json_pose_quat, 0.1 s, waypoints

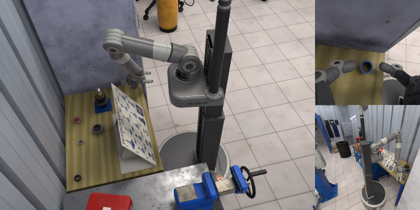R 400 -296 52, 16 -55 -82, -96 -27 0, 51, tips 0 -38 160, 30 124 157, 0 36 163, -30 122 159. Base. Camera 199 1192 1513, 2 -65 -76, -100 3 -6
{"arm": {"position": [0.400, -0.296, 0.052], "rotation": [0.181, 0.760, -0.576, 0.241], "gripper": 0.051, "thumb": [0.000, -0.038, 0.160], "index": [0.030, 0.124, 0.157], "middle": [0.000, 0.036, 0.163], "ring": [-0.030, 0.122, 0.159]}, "base": [0.000, 0.000, 0.000]}

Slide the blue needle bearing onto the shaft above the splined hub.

{"arm": {"position": [0.401, -0.296, 0.044], "rotation": [0.180, 0.760, -0.576, 0.240], "gripper": 0.046, "thumb": [0.000, -0.034, 0.157], "middle": [0.000, 0.032, 0.160], "ring": [-0.030, 0.125, 0.157]}}
